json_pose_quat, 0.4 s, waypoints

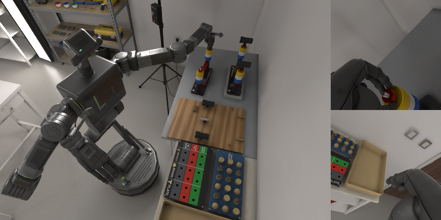R 382 -306 450, 0 0 -100, 100 0 0, 96, tips 15 -12 123, 21 106 124, 4 106 125, -13 107 122, -28 104 102. L 305 838 229, 0 0 -100, 7 -100 0, 21, tips 15 -27 125, 23 -64 125, 6 -63 125, -10 -40 66, -21 -39 60. Base. Camera 743 -406 1126, -36 50 -79, 84 53 -5
{"right": {"position": [0.382, -0.306, 0.450], "rotation": [0.003, 0.708, 0.706, 0.000], "gripper": 0.096, "thumb": [0.015, -0.012, 0.123], "index": [0.021, 0.106, 0.124], "middle": [0.004, 0.106, 0.125], "ring": [-0.013, 0.107, 0.122], "little": [-0.028, 0.104, 0.102]}, "left": {"position": [0.305, 0.838, 0.229], "rotation": [0.001, 0.999, 0.033, 0.000], "gripper": 0.021, "thumb": [0.015, -0.027, 0.125], "index": [0.023, -0.064, 0.125], "middle": [0.006, -0.063, 0.125], "ring": [-0.010, -0.040, 0.066], "little": [-0.021, -0.039, 0.060]}, "base": [0.000, 0.000, 0.000]}

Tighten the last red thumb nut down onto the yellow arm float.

{"right": {"position": [0.381, -0.306, 0.450]}, "left": {"position": [0.304, 0.838, 0.228], "rotation": [0.003, 0.954, -0.301, 0.000], "gripper": 0.002, "thumb": [0.017, -0.048, 0.118], "index": [0.023, -0.056, 0.122], "middle": [0.006, -0.054, 0.121], "ring": [-0.010, -0.040, 0.062], "little": [-0.020, -0.040, 0.056]}}
